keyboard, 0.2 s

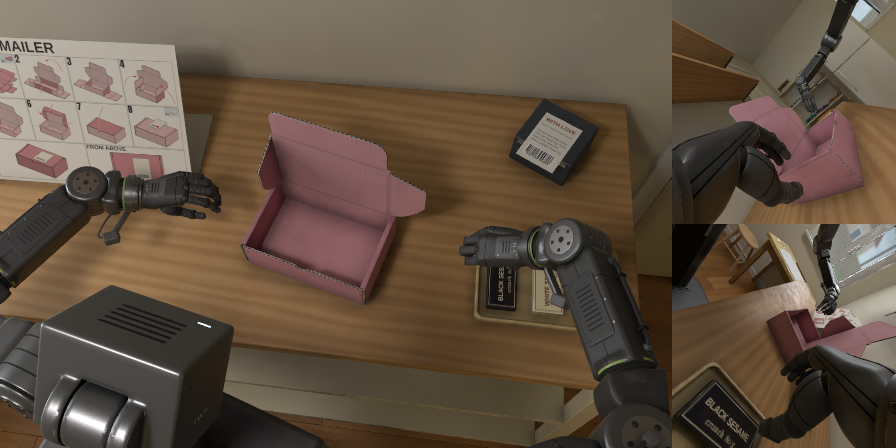R 193 1034 451, 4 95 30, -99 0 14, 57, tips 13 4 104, 18 74 105, 3 74 105, -11 75 102, -22 73 92. L -296 1028 560, 63 77 3, -77 63 -4, 30, tips 13 -18 105, 18 -60 106, 3 -61 105, -11 -61 102, -23 -63 92. Base. Camera 1140, -6 89 45, 100 6 0

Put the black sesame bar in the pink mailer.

R> d1 L> d1 B 14 -30 0.0
